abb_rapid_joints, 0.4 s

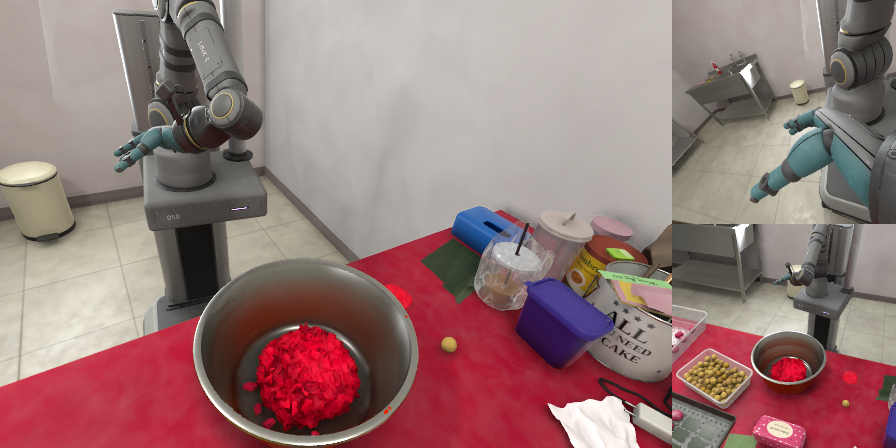R joints -35 10 -25 113 -38 103 -139, 330 -103 1054, 15 -88 -46, -98 -6 -20, 81, tips 13 -10 103, 18 89 104, 3 90 105. Torso joints 511. Camera 964 -27 1332, -73 40 -55, 41 91 11
MoveAbsJ [-35.3,9.6,-25.1,113.0,-38.1,103.2,-139.2], vmax, fine, tool0;
g_MoveTo 80.6;
Set_thumb [12.6,-10.3,103.3];
Set_index [17.8,89.0,104.3];
Set_middle [3.4,89.6,105.3];
Set_torso [511.3];

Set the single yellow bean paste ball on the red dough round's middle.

MoveAbsJ [-37.5,9.6,-22.8,113.6,-38.2,103.1,-139.2], vmax, fine, tool0;
g_MoveTo 74.0;
Set_thumb [12.6,-1.3,104.3];
Set_index [17.8,80.0,105.3];
Set_middle [3.4,80.6,105.3];
